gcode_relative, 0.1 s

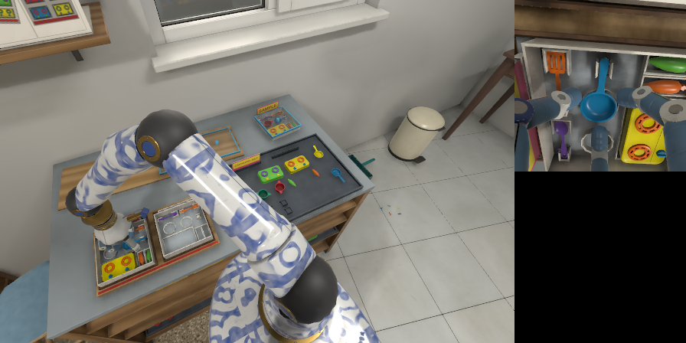R 443 353 42, 0 3 -100, -89 45 2, 42, tips 0 -29 146, 23 13 147, -27 14 147. Base. Camera 7 118 781, 55 -27 -79, -44 -90 0

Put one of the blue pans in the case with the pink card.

G91 G1 X0.0 Y0.0 Z0.0 A0.0 B0.0 C0.0 S46.6
